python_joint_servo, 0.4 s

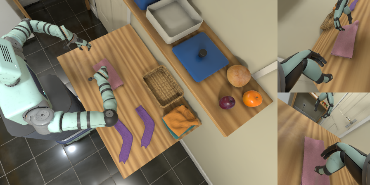R joints 80 49 -86 109 71 -48 47, 461 -27 88, -1 0 -100, 57 82 0, 33, tips 13 17 105, 18 62 106, 3 62 105. L joints 31 58 -27 129 74 -89 58, 435 200 126, 0 0 -100, -90 43 -1, 34, tips 12 -16 104, 18 -63 105, 3 -63 105. Torso joints 256. Base. Camera 327 -541 1221, 23 22 -95, 84 -54 8
right.servo_j([1.397, 0.850, -1.496, 1.901, 1.233, -0.830, 0.829])
right.gripper.move(0.033)
right.move_thumb(0.013, 0.017, 0.105)
right.move_index(0.018, 0.062, 0.106)
right.move_middle(0.003, 0.062, 0.105)
left.servo_j([0.533, 1.016, -0.467, 2.255, 1.285, -1.552, 1.019])
left.gripper.move(0.034)
left.move_thumb(0.012, -0.016, 0.104)
left.move_index(0.018, -0.063, 0.105)
left.move_middle(0.003, -0.063, 0.105)
torso.move(0.256)
base.move(0.000, 0.000, 0.000)

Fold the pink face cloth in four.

right.servo_j([1.455, 0.703, -1.529, 1.688, 1.546, -0.716, 0.312])
right.gripper.move(0.031)
right.move_thumb(0.013, 0.018, 0.105)
right.move_index(0.018, 0.061, 0.106)
left.servo_j([0.477, 1.118, -0.377, 2.257, 1.373, -1.477, 0.921])
left.move_index(0.018, -0.062, 0.105)
